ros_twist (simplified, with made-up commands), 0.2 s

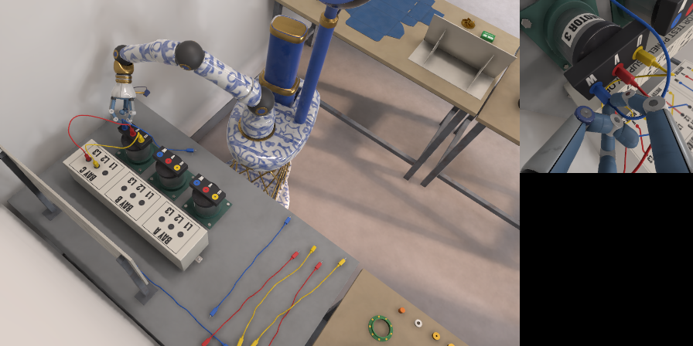R 340 -451 181, 68 28 -68, 62 27 74, 20, tips 0 28 100, 9 9 142, -10 9 142. Base. Camera 1003 319 1488, -47 -13 -87, -42 91 8

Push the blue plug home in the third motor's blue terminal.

twist: {linear: {x: 0.011, y: 0.002, z: 0.044}, angular: {x: 0.00, y: 0.00, z: 0.00}}
gripper: {position: 0.002}
thumb: {thumb_x: 0.000, thumb_y: 0.000, thumb_z: 0.000}
index: {index_x: 0.000, index_y: 0.000, index_z: 0.000}
middle: {middle_x: 0.000, middle_y: 0.000, middle_z: 0.000}
cmd_vel: {linear: {x: 0.000, y: 0.000}, angular: {z: 0.00}}
